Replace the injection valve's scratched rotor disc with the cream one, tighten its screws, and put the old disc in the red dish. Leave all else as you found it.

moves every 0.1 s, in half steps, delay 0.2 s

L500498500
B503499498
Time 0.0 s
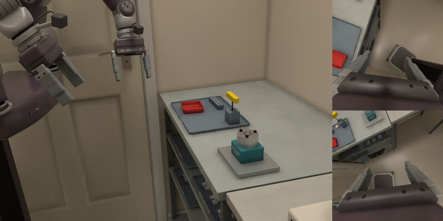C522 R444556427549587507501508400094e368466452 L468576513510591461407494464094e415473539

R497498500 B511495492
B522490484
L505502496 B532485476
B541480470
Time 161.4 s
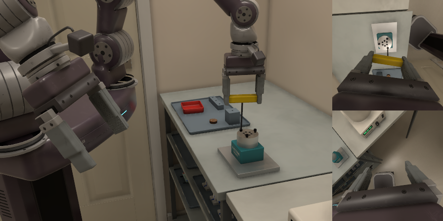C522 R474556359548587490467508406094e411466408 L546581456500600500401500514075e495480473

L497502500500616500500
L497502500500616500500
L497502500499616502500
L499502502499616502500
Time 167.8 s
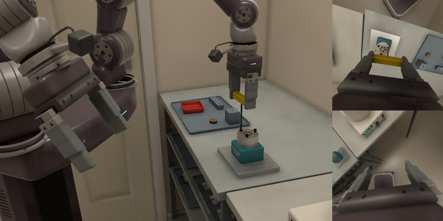C522 R474556359548587490467508406094e411466408 L546581456500600500483500599075e495480473

L499502502500610500500
L499502502500610500500
L499502502500612500500
L500502503499612502500
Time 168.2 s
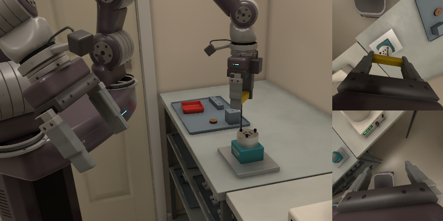C522 R474556359548587490467508406094e411466408 L546581456500600500563500578075e495480473

L500502503499612502500
L499502502498612499500
L499502502500612497500
L499502502498612499500
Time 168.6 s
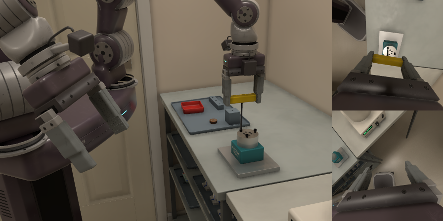C522 R474556359548587490467508406094e411466408 L546581457499600500600501504075e496480473

L500502503500612500500
L502502501500612500500
L500502500500612500500
L500500500498604499500
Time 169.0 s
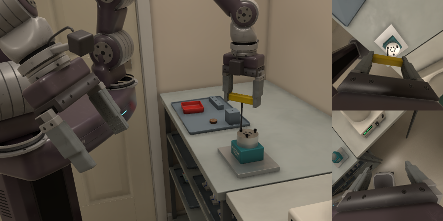C522 R474556359548587490467508406094e411466408 L546581457500600500568500427075e495480473

L499488502498566499500
L502476501500514500500
L503478500501456498500
L507492497501412498500
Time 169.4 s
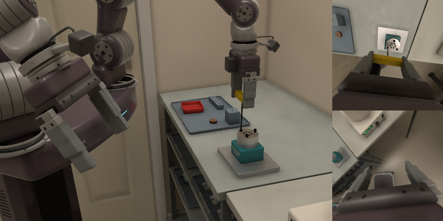C522 R474556359548587490467508406094e411466408 L546579457500600500515500401075e495480473

L507498497500396500500
L507498497502394501500
L508500496502394501500
L508500496500394500500
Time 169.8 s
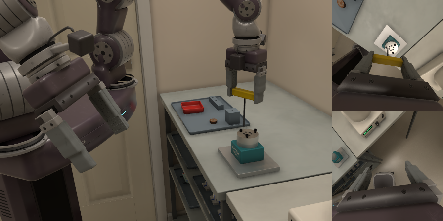C522 R474556359548587490467508406094e411466408 L548577456500600500572500431075e495479473

L508498496501394498500
L508498496501394498500
L508498496500394500500
L510498497500392500500
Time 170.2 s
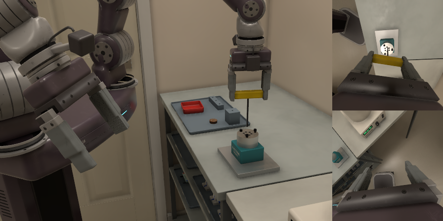C522 R474556359548587490467508406094e411466408 L550578455500600500600500506075e496480473

L510498497502392501500
L508498496502392501500
L508500496500394500500
L508500496500394500500
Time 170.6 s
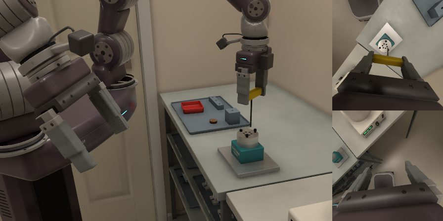C522 R474556359548587490467508406094e411466408 L552578454499600500563500578075e498481472

L508498496501392498500
L508498496501392498500
L504498498500394500500
L500498500500394500500
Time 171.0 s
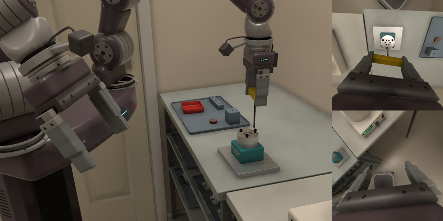C522 R474556359548587490467508406094e411466408 L554578453500600500485500599075e500482471

L499498502501392498500
L499498502502392501500
L500498500500392500500
L500498500501392498500
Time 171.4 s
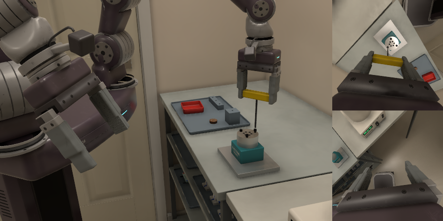C522 R474556359548587490467508406094e411466408 L555578453500600500417500555075e500482471

L499498502503394500500
L499498502502402501500
L500498500500438500500
hold
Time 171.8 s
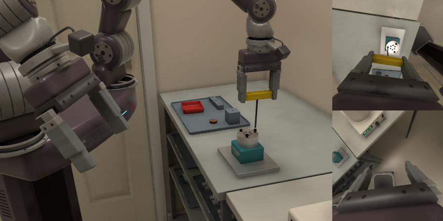C522 R474556359548587490467508406094e411466408 L555578453500600500403500477075e500482471

hold
L497498500500500500500
hold
hold
L499500502
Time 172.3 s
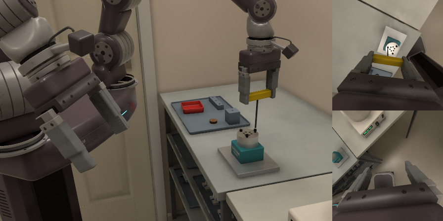C522 R474556359548587490467508406094e411466408 L555578453500600500409500460075e501483471

L499504502
L497506500
L497506500
L499506502
L499506502
